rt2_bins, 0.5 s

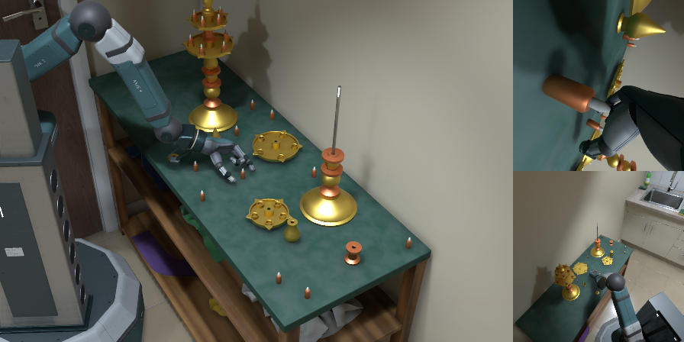R -14 -622 17, -62 -60 -50, 72 -69 -7, 41, tips 15 8 124, 15 85 125, 6 43 73. Base. Camera -1465 -599 1253, 76 -3 -65, -4 -100 0

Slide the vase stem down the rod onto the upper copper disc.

0 146 146 161 140 101 119 147 128 128 128 128 128 128 128 128 129 128 128 128
